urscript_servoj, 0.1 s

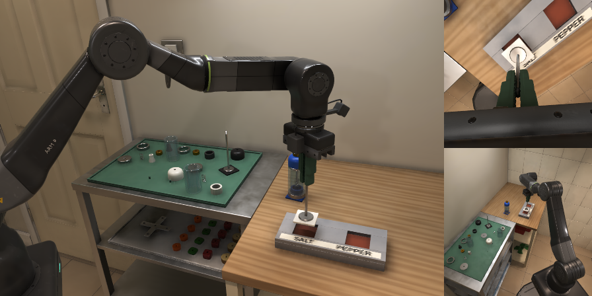R joints 5 57 41 0 82 -13, 737 -130 173, 0 0 -100, 14 -99 0, 5. Torso joints 475. Base. Camera 312 -745 603, 32 85 -43, 92 -38 -7
servoj([0.0951, 0.9898, 0.7082, -0.0020, 1.4391, -0.2347])
rq_move(243)
set_torso([0.475])
set_base([0.000, 0.000, 0.0000])

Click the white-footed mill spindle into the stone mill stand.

servoj([0.0949, 0.9937, 0.7147, -0.0019, 1.4287, -0.2343])
rq_move(255)
